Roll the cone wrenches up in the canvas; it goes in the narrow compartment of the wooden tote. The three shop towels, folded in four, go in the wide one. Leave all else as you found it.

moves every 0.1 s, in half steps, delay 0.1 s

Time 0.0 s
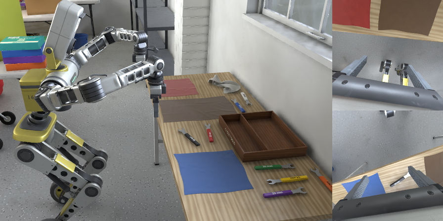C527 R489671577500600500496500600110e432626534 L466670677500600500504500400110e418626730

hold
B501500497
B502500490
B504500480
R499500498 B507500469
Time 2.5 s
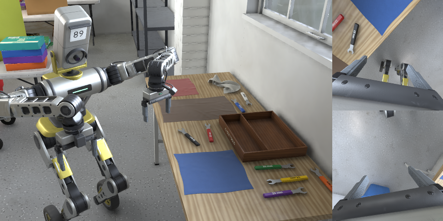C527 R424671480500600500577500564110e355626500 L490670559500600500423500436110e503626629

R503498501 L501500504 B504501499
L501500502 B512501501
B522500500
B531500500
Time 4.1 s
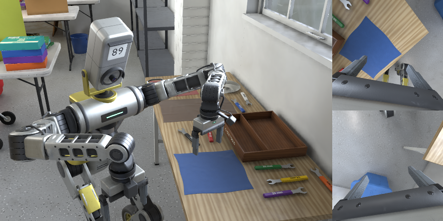C527 R477671417500600500577500564110e408626437 L542670496500600500423500436110e556626566

B557500500
B551500501
R500500500 B544500501
B535500500
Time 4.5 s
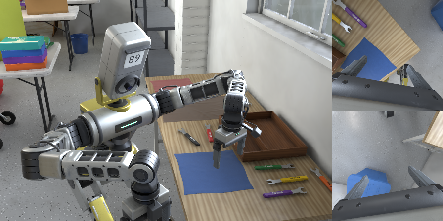C527 R492671400500600500577500564110e423626419 L557670479500600500423500436110e570626549

B526500500
B518500500
B509500500
hold
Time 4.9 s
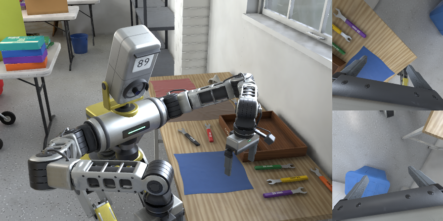C527 R497671393500600500577500564110e428626413 L562670472500600500423500436110e575626543

hold
B500500501
B501500504
B501500509
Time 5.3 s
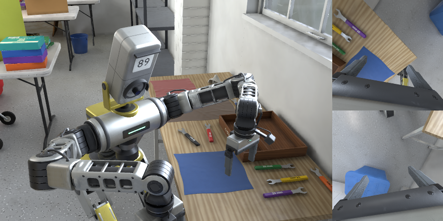C527 R497671394500600500577500564110e428626413 L562670473500600500423500436110e575626543

B501500515
B500500520
B500500526
R503500501 L501500502 B500500532
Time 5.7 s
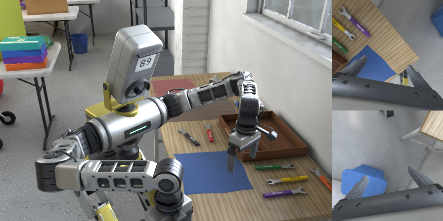C527 R505671396500600500573500568110e435626411 L565670479500600500427500431110e574626550

B500500538
B500500542
B500500547
B500500552
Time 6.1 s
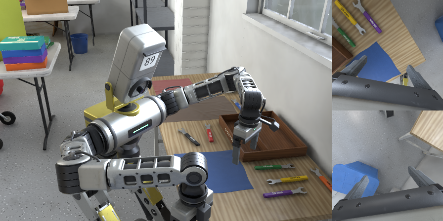C527 R521671404500600500564500577110e450626410 L570670493500600500436500423110e571626565

B500500557
L501500502 B500500561
B500500565
B500500569
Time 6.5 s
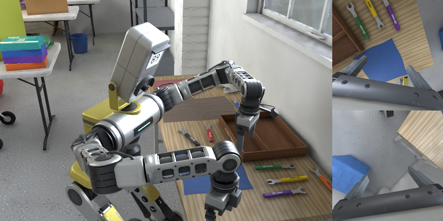C527 R542671417500600500549500587110e471626410 L575670515500600500451500413110e562626585

B500500573
R501500502 B500500576
B500500578
B500500580
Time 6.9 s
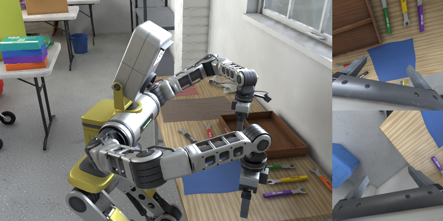C527 R565671440500600500528500596110e497626417 L575670542500600500472500404110e546626607

B500500582
B500500584
B500500586
B500500587
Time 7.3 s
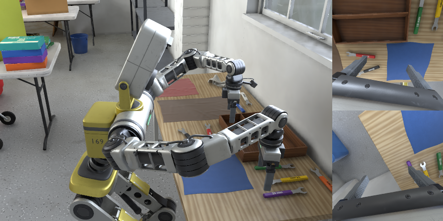C527 R583671469500600500503500600110e523626431 L567670571500600500497500400110e524626627

B500500587
B500500587
B500500587
B500500586
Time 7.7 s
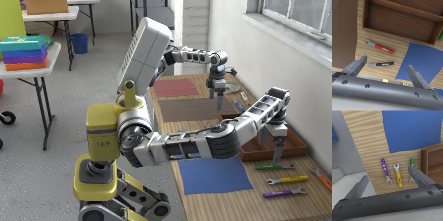C527 R594671504500600500478500597110e546626451 L552670598500600500523500403110e495626641

B500500585
B500500584
B500500582
B500500580
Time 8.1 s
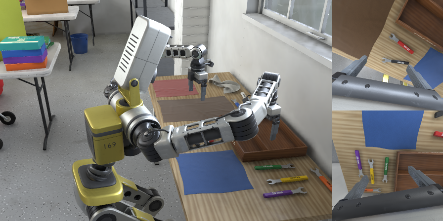C527 R595671539500600500454500589110e562626476 L532670620500600500546500411110e466626647

B500500577
B500500575
B500500571
B500500568
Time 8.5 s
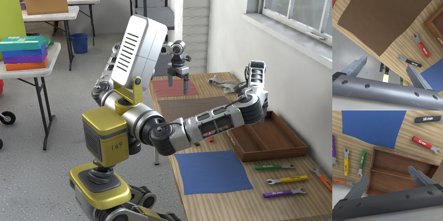C527 R589671570500600500435500576110e571626501 L509670634500600500565500424110e439626647

B500500564
B500500560
B500500555
R502500499 B500500551
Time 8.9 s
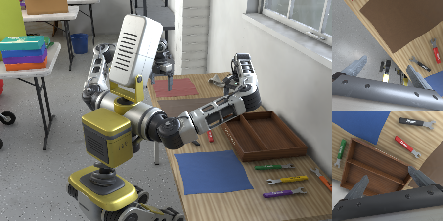C527 R579671593500600500423500563110e573626522 L489670642500600500578500437110e417626642

B500500546
B500500541
L502500499 B500500536
B500500531
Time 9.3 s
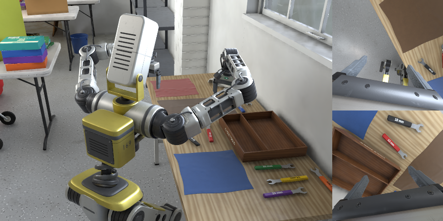C527 R570671608500600500415500553110e573626537 L474670645500600500585500447110e403626636

R501500497 B500500525
B500500519
B500500513
L502500499 B500500508
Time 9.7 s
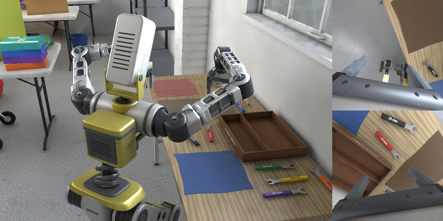C527 R565671615500600500412500548110e573626544 L467670646500600500588500452110e397626632

hold
hold
hold
hold
R507504487499516498500
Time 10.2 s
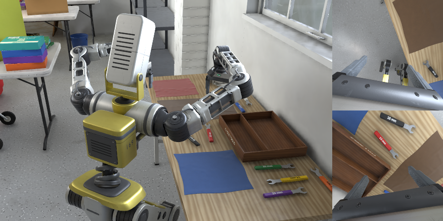C527 R564671615500600500412500547110e572626544 L467670646500600500588500453110e396626632

R512508477501532497495
R515508472501538497500
R515508472501538497500
R515508472501538496500
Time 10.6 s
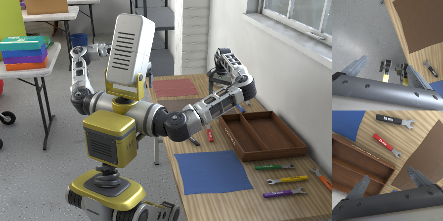C527 R567672610502600501427501568105e575627539 L467670646500600500588500453110e396626632

R516508472501538496496
R516508472501538497500
R515510472501538497500
R515510472501538497500
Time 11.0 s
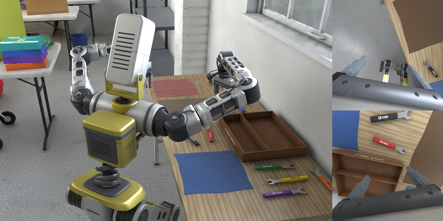C527 R570674604505600501449502586101e578627533 L467670646500600500588500453110e396626632

R515508474501538497495e506498473
R515508474503538497500e506496471
R515508472503538497500
R515508472503538497500
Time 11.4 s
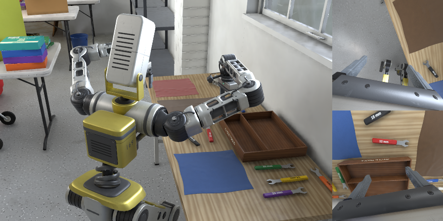C527 R574676598507600501475501597096e579627527 L467670646500600500588500453110e396626632

R515508472501538497496
R515508472503538497500
R515510472503538497500
R515510472503538497500
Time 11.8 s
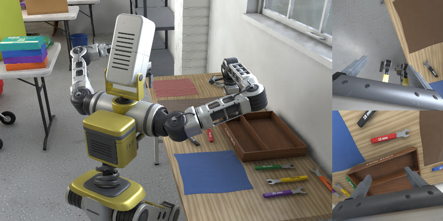C527 R577678592510600501504499600092e581629521 L467670646500600500588500453110e396626632

R516508472503538497495
R516508472504538499500
R515508472506538498500
R515508474505538496500
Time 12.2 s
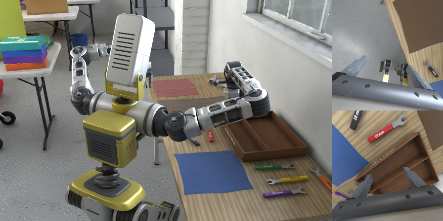C527 R580680586512599501532495595087e582631514 L467670646500600500588500453110e396626632

R515508472505538496496e502504472
R515510472503538497500
R515508472506536498500
R515510472506536498500
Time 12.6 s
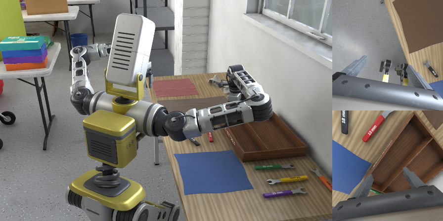C527 R583682581514599501557491582083e583633508 L467670646500600500588500453110e396626632

R515508472505538496495
R515508474505538496500
R513508475506534498500
R509506482504522499500
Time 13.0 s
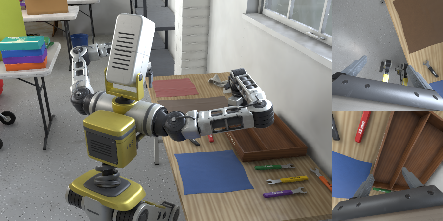C527 R586684575516599501576486563078e583636503 L467670646500600500588500453110e396626632

hold
hold
hold
R507502489502516499497
R512506477506532498496
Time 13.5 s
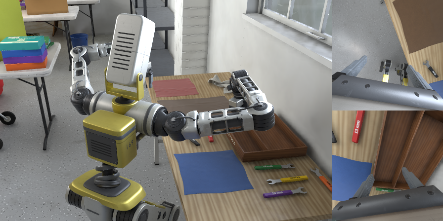C527 R587684574517599501579486559078e583637501 L467670646500600500588500453110e396626632

R515508472508538498500
R515508472508538498497
R515510474507536496500
R515510472508536498500
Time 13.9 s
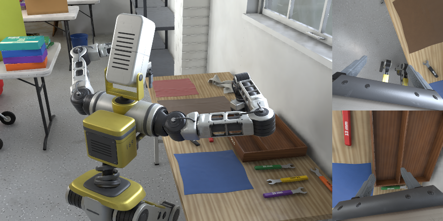C527 R590686568519598502592482534071e583641495 L467670646500600500588500453110e396626632

R515510472508538498500
R516508472508538498496
R515508472508538498500
R515508472508536498500
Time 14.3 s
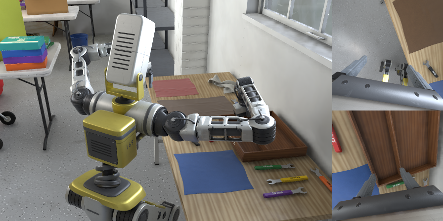C527 R593687562521598502597479506067e581646489 L467670646500600500588500453110e396626632

R515510472508536498500
R515510472508538498495
R515508472510538497500
R515508472510536497500
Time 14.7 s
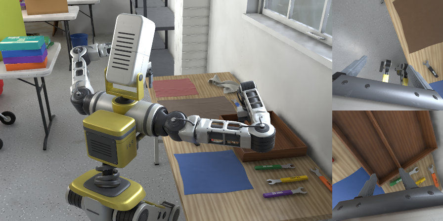C527 R596689556524597502595477478062e580650484 L467670646500600500588500453110e396626632

R515508472510536497500
R515508474510536497496
R515510474510536497500
R516510472510538497497
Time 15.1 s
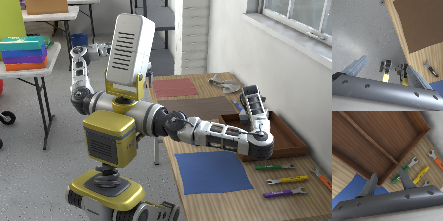C527 R600691551526596502585478452058e578654479 L467670646500600500588500453110e396626632

R515508472510538499500e487526479
R515508472510536499500e487526479
R515508472510536497500e487524477
R515508472511536496496e485520478
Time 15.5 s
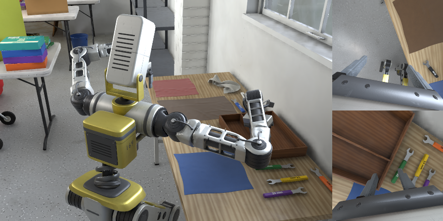C527 R603693545528596502568482429055e575659474 L467670646500600500588500453110e397626632

R515510472511536496500e484526482
R515508474511536496500
R515508474512536498500
R515510472512536498495
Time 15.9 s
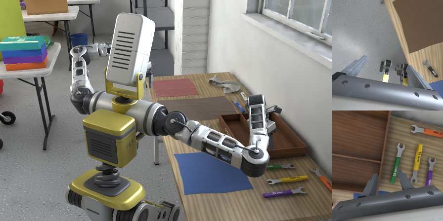C527 R606695539531595502546487412051e571664470 L467670646500600500588500453110e396626632

R516508472512536498500
R515508472511536496500
R515508472512536498500
R513508475512534498500e486504483
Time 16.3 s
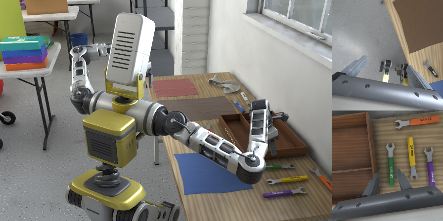C527 R609697533533594503520496402046e568668466 L467670646500600500588500453110e396626632

R510506484508522498500
R503502495502506499497
R500498500500500500497
hold
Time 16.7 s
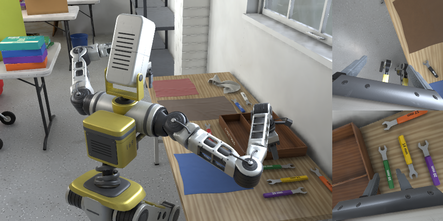C527 R611698530534594503507500400043e567668465 L467670646500600500588500453110e396626632

hold
hold
R499524503
R499548503
R499558503500498500500
